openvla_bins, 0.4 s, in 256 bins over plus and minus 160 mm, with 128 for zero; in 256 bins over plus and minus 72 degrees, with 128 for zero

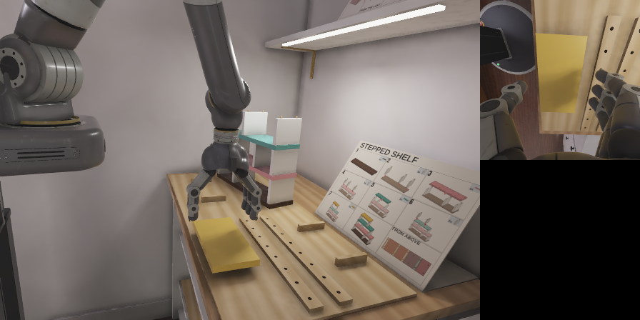R -43 125 724, -6 97 25, 94 -3 34, 124, tips 0 -75 176, 30 72 178, 0 72 178, -30 72 178. Base. Camera 419, 6 -97 -25

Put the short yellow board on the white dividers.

127 142 131 128 128 128 208 128 128 128 128 128 128 128 128 128 128 128 128 128 128 128
